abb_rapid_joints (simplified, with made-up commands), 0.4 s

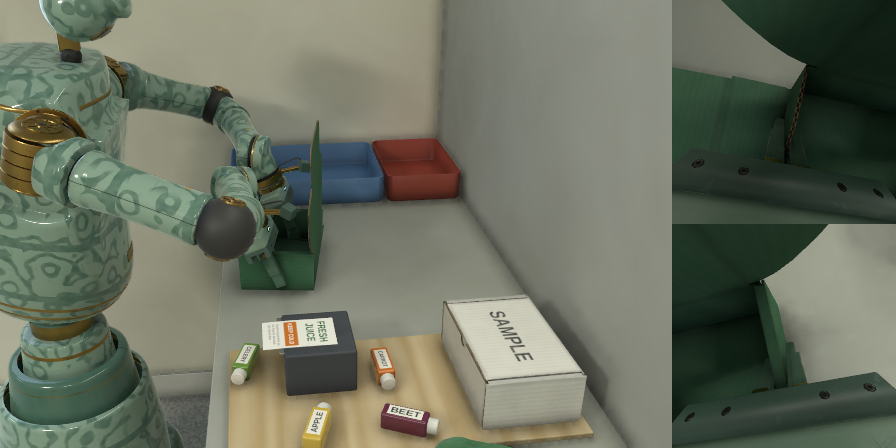R joints 86 26 -100 118 82 -107 140, 454 -81 25, 37 -6 -93, -16 -99 0, 9. L joints 76 41 -88 117 71 -92 98, 498 136 19, 40 -7 -91, -17 -99 0, 3. Torso joints 248. Base. Camera 438 -1324 714, 9 90 -42, 99 -11 -1
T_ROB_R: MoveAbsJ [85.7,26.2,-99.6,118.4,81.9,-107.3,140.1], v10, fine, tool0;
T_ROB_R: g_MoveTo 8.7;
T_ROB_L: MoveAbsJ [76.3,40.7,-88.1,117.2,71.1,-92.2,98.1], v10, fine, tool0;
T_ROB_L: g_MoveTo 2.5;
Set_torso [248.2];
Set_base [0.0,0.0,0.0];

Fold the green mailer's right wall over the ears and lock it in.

T_ROB_R: MoveAbsJ [86.4,26.2,-99.6,118.7,83.0,-108.0,140.4], v10, fine, tool0;
T_ROB_R: g_MoveTo 0.0;
T_ROB_L: MoveAbsJ [76.2,40.8,-88.1,117.4,70.4,-92.2,98.3], v10, fine, tool0;
T_ROB_L: g_MoveTo 0.0;
